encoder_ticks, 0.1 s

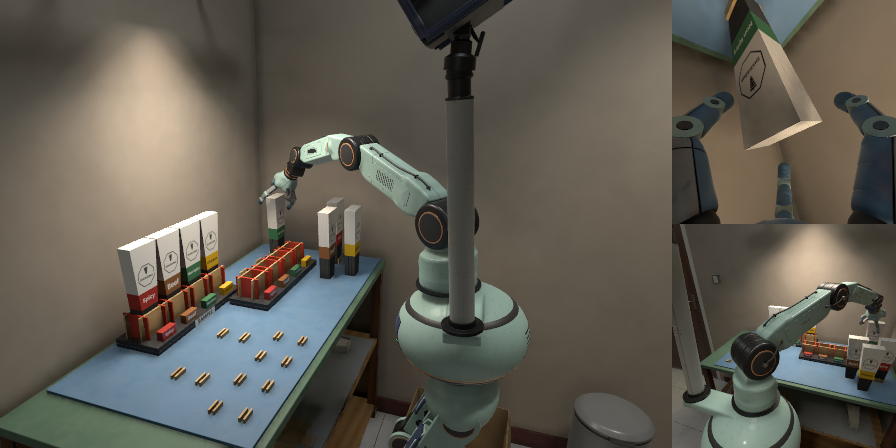R joints 36 59 43 18 31 -55, 705 -482 265, 62 -31 -72, 78 26 57, 123, tips 0 -69 147, 60 35 147, -60 35 147. Torso joints 303. Base. Camera -100 1114 693, 31 -91 -29, -95 -32 1
2459,2714,2539,2250,2396,1421,123,0,-69,147,60,35,147,-60,35,147,303,0,0,2048

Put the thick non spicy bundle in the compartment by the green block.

2457,2768,2468,2234,2416,1437,100,0,-58,147,50,28,147,-50,29,147,303,0,0,2048
